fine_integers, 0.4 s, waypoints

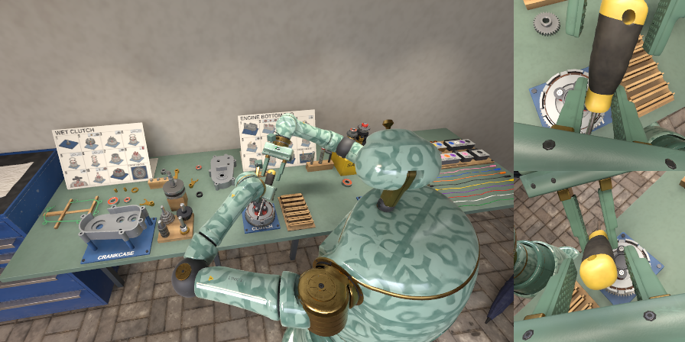R 478 -38 243, -24 66 -71, 94 35 1, 52. L 462 4 198, 24 -63 -74, -94 -35 -1, 26. Base. Camera 34 467 865, 54 -52 -67, -70 -71 -1
47750,-3819,24294,-13937,-20111,-5773,5193,46151,393,19827,21378,-14909,8251,2625,0,0,0

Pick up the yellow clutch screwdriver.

47375,-2946,23328,-13846,-20217,-5786,1193,46137,384,19864,21377,-14911,8259,35,-8,-11,4
